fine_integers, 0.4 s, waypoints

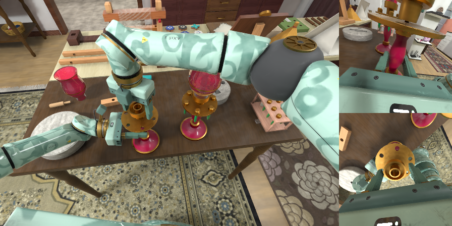R 422 140 210, -1 0 -100, -29 -96 0, 70. L 426 136 97, 16 -98 -11, -99 -16 0, 38. Base. Camera 136 9 600, 59 7 -80, 12 -99 0
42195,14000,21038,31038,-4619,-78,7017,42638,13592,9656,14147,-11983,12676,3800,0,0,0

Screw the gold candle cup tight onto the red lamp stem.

42168,14059,21004,29956,9404,-127,7016,42671,13683,9671,14192,-11935,12624,2802,10,8,3
